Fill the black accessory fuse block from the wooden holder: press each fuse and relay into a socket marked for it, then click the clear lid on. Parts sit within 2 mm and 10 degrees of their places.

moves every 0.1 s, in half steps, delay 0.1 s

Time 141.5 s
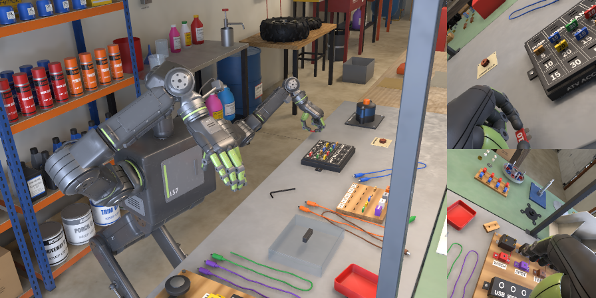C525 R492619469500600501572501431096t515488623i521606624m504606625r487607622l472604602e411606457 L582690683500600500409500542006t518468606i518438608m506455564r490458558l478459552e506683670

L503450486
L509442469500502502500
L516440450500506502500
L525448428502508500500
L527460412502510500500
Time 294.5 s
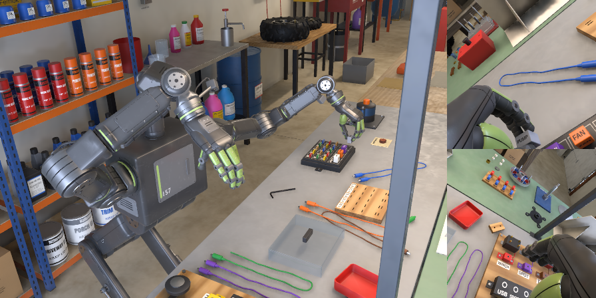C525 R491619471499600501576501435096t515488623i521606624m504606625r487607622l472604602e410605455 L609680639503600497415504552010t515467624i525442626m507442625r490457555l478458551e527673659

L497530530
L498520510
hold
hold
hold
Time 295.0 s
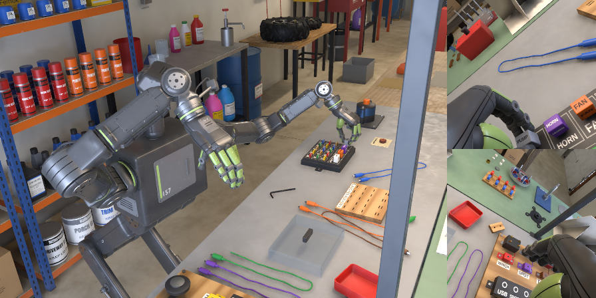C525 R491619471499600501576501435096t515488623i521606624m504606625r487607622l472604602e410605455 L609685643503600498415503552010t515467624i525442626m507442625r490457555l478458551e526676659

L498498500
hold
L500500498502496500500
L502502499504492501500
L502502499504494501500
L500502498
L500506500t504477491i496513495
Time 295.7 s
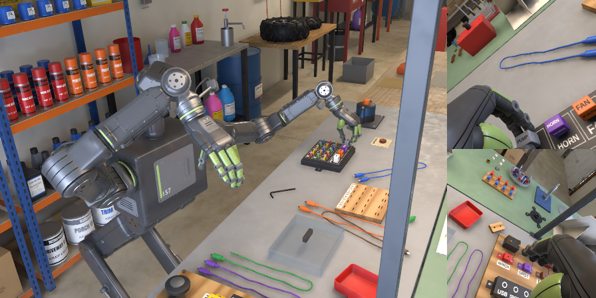C525 R491619471499600501576501435096t515488623i521606624m504606625r487607622l472604602e410605455 L610686643502600501413501548010t515467624i525442626m507442625r490457555l478458551e526676659

L498510500
L498510500501498502500
hold
L500508502500500502500
hold
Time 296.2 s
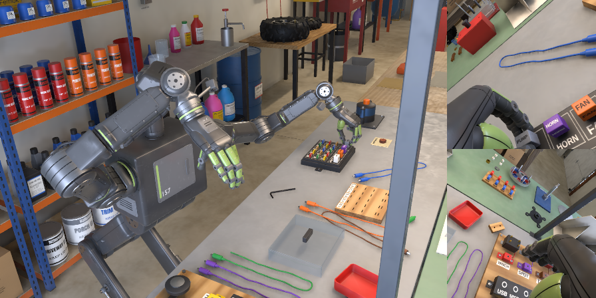C525 R490619471499600501576501435096t515488623i521606624m504606625r487607622l472604602e410605455 L610687643502600501412501548010t515467624i523442626m507442625r490457555l478458551e526676659

hold
L498510500502502500500t504473489i498515494m498513494
L496516499502504499500t505468486i497517493m498515493
L498532500502502500500t505467485i497518492m499516492
L500546502501500504500
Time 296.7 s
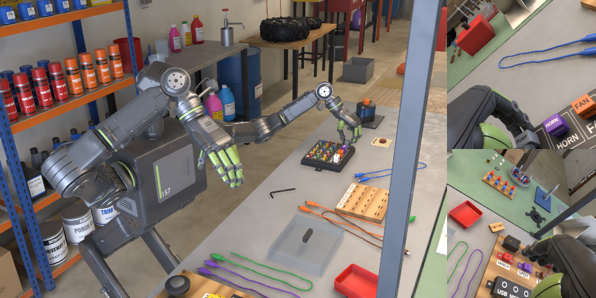C525 R490619471500600501576501435096t515488623i521606624m504606625r487607622l472604602e410605455 L610687643503600501413502550010t515467624i524442626m505442625r490457555l478458551e525677659

L499546504t504468486
L501544504
hold
hold
hold
hold
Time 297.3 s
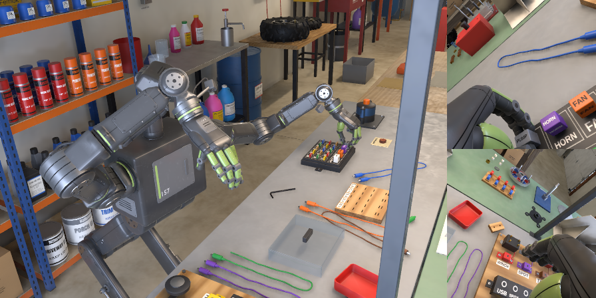C525 R490619470500600501576501435096t515488623i521606624m504606625r487607622l472604602e410605455 L610688643503600501413502549009t516467624i526443625m509442625r490457555l478458551e525678659

Le502530484
Le508538475
Le508538473
Le508534473
L498530501t501483494i497508497m498508497e508528477
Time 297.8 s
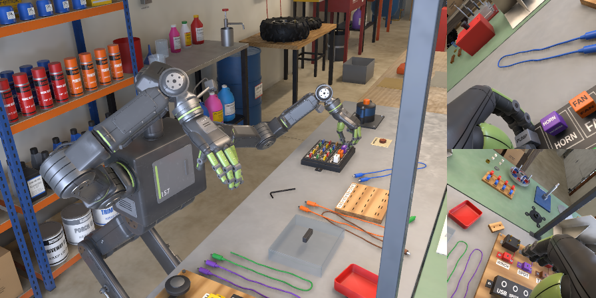C525 R490619470500600501576501435096t515488623i521606624m504606625r487607622l472604602e410605455 L610688643504600501413502549009t516467624i526443625m509442625r490457555l478458551e528682654

L498516500499502504500t500501500i500501500m500501500
L497504497500502500500t500502500i500498500m500498500
L497496497t500504500i501496500m501496500
L495486497500500498500t500508500i501490500m500490500r500501502l500501501
L495478497t500508500i499489499m498491500r500502506l500500503
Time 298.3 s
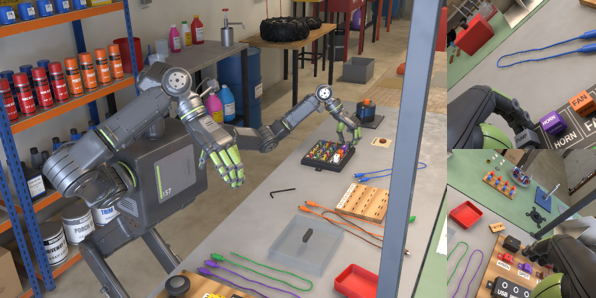C525 R491619471499600501576501435096t515488623i521606624m504606625r487607622l472604602e410605455 L610688643503600501413502550020t516472624i526437625m510437625r490458556l478458551e529683653

L494468490t500503500i498494500m497494500r500501505l501502504
L490454481m498499500r500501503l501502506
L481450458r500501505
L468456429i499501500l500501504
L457470405m499500500r500500504
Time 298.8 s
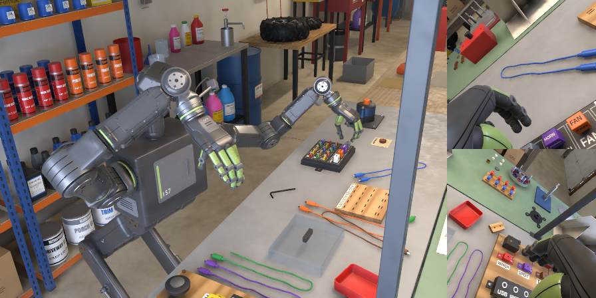C525 R491619471499600501576501435096t515488623i521606624m504606625r487607622l472604602e410606455 L606678634504600501413503550028t516475624i524431625m507432625r490460564l479461558e530680653

L452484398
L453492396
L455496397e496492507
L455498397e499478512
L453498396
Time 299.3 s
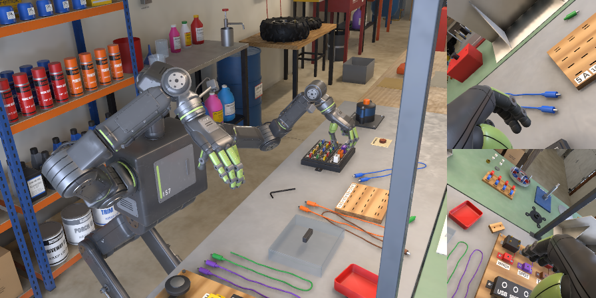C525 R491619471499600501576501435096t515488623i521606624m504606625r487607622l472604602e410605455 L593676606504600502413503550028t516475624i524432625m506431625r490460566l478461559e531680653

L455498397
L455496397
L456496401e525458490
L461498413
L464498417496500499500
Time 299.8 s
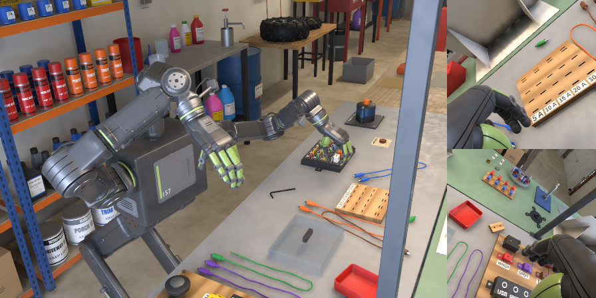C525 R491620471499600501576501435096t515488623i521606624m504606625r487607622l472604602e410606455 L581676580504600502414502550028t516475624i524432625m506431625r490460566l478461559e536669651

L462498411
L458498401498502501500
L455496395e550512401
L454496392e544488410
L453496396499500498500e538474421
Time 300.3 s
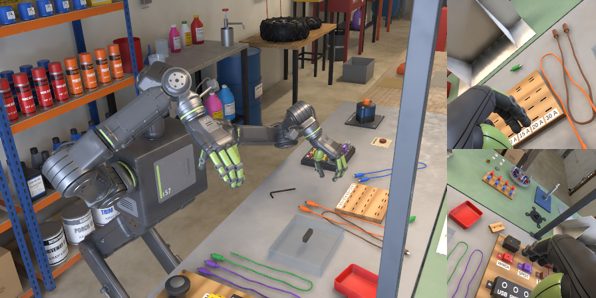C525 R491619471499600501576501435096t515488623i521606624m504606625r487607622l472604602e410605455 L570676554503600500414502551028t516475624i524432625m506431625r490460566l478461559e548671629

L452498398e533468415
L452496398e528462416
L454496399e521456411
L454498399e515452413
L452498398498502500500e507448411
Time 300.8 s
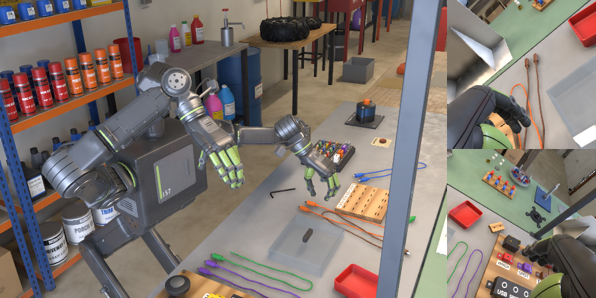C525 R491619471499600501576501435096t515488623i521606624m504606625r487607622l472604602e410605455 L558676525503600500414503551028t516475624i524432625m506431625r490460566l478461559e555660605

L452500398e501452410
L454502401e492462405
L461504415e488480415
L470506435e487492435
L484514465
